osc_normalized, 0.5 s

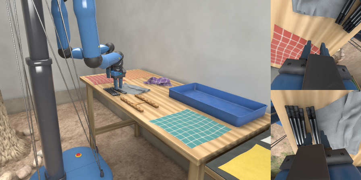R 377 11 30, -1 0 -100, 98 18 -1, 30. L 398 182 71, 0 1 -100, -94 -34 -1, 33. Base. Camera -265 -1200 478, 52 79 -32, 84 -54 1

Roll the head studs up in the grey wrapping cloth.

[-0.011, 0.004, -0.080, 0.000, 0.000, 0.000, 0.35, 0.000, 0.000, 0.000, 0.000, 0.000, 0.000, 0.30, 0.000, 0.000, 0.000]
